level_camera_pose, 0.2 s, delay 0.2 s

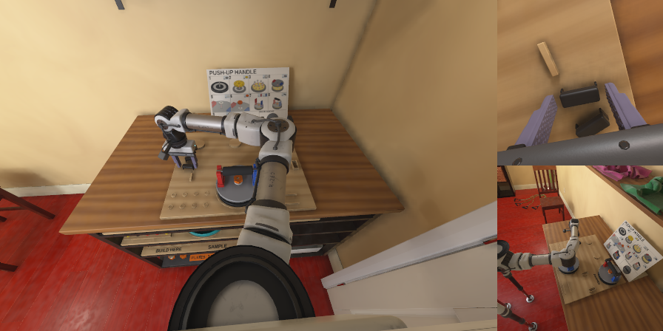R -261 528 471, 0 100 -1, -100 0 6, 62. Base. Head -4 49. Camera 568, 0 75 66, 100 0 0
R435632368500600499400500506062 B500500500 E500500

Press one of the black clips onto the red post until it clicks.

R435635368500600500400500506012
